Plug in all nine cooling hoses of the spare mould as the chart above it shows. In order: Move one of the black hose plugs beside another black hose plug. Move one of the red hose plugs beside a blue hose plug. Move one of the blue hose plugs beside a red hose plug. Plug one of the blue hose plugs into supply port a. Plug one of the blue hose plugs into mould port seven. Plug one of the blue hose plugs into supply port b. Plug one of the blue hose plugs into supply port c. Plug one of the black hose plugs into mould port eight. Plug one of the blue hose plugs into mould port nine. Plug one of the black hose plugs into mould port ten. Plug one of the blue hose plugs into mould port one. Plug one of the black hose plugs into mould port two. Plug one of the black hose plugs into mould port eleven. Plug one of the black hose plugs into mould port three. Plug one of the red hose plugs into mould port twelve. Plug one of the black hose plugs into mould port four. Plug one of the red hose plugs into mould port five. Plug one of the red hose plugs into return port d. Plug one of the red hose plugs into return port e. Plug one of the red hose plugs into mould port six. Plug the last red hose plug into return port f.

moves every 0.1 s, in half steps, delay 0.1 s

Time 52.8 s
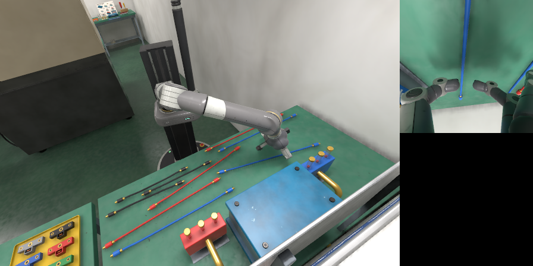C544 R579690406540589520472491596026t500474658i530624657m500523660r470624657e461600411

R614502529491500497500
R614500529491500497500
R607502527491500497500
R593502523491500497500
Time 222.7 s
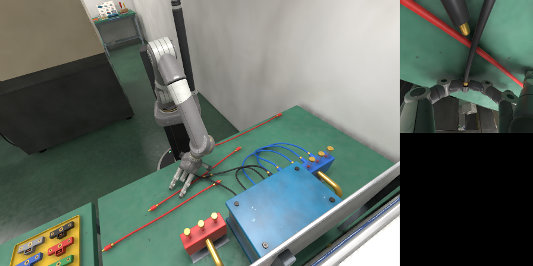C544 R452700387457589511467496406010t500481657i530621660m500514660r470602673e452565437

R537422492501470502500t500514492i500492506m500477486r500494502
R549420489495458504500i500492506
R558420486492450502500t500516491i500492505m500475484r500499501
R561424487492448501500t500517489i500492505m500473482
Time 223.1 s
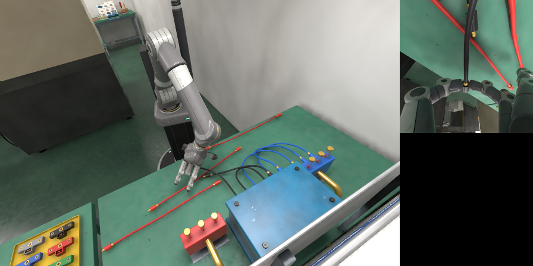C544 R460684385454589501489495401010t500481657i530612667m500514660r470594676e451558448

R559432488492448501500i500494504r500501500
R561444487491448499500i500493504
R560456485491448499500i500496502
R558466486491448497500
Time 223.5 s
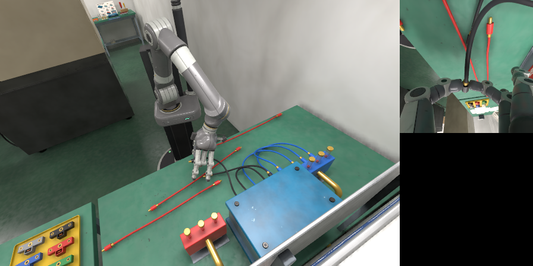C544 R474669382459588477529489405010t500481657i530603673m500514660r470594676e449552460

R558474486490448495500i500498501
R559482488492448494500
R558490486492448494500
R557498486493448492500
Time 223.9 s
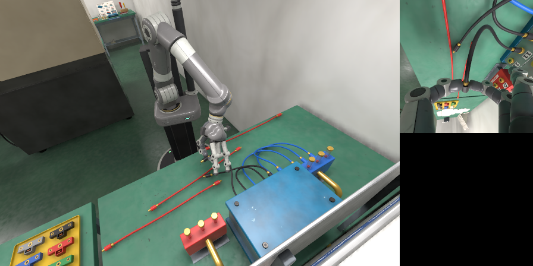C544 R486663378473587459560482422010t500481657i530600674m500514660r470594676e446549467

R556500484493448490500
R556504484494448489500
R558506486495446491500
R558510484496446489500
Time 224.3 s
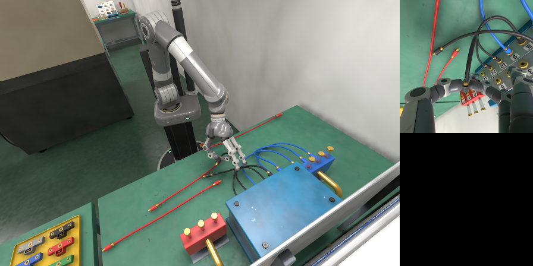C544 R501662375500585448587474458010t500481657i530599675m500514660r470594676e444548469

R556512484498448488500
R553514483499450490500
R551516484501452489500
R550520484501454489500
